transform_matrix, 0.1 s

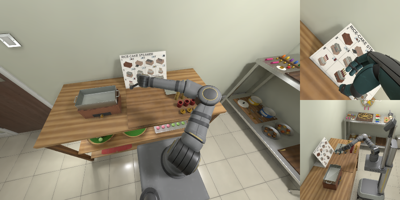R 586 104 199, 30 1 -95, 95 3 30, 30, tips 10 18 104, 18 61 105, 4 61 106. Base. Camera 15 140 710, 61 -12 -79, -20 -98 0
matrix: -0.027 0.954 0.298 0.586 1.000 0.025 0.011 0.104 0.003 0.298 -0.955 0.199; gripper: 0.030; thumb: 0.010 0.018 0.104; index: 0.018 0.061 0.105; middle: 0.004 0.061 0.106
base: 0.000 0.000 0.000

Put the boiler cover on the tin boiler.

matrix: -0.027 0.954 0.299 0.585 1.000 0.026 0.009 0.104 0.000 0.299 -0.954 0.200
base: 0.009 -0.021 0.000
